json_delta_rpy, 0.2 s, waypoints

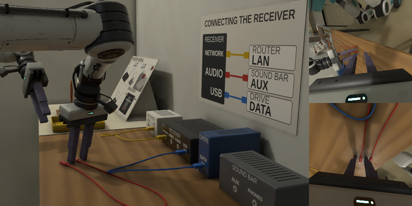R 441 99 15, -6 29 -96, -98 -21 0, 30. L 405 259 114, 0 -71 -71, 0 71 -71, 30. Camera 78 -775 338, 58 80 -18, 81 -59 0

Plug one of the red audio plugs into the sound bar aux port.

{"right": {"position": {"x": -0.9, "y": 0.6, "z": 0.0}, "rotation": {"roll": -0.3, "pitch": -0.4, "yaw": 0.0}, "grip": 0.00}, "left": {"position": {"x": 0.1, "y": -0.3, "z": 0.0}, "rotation": {"roll": 0.0, "pitch": 0.0, "yaw": 0.1}}}
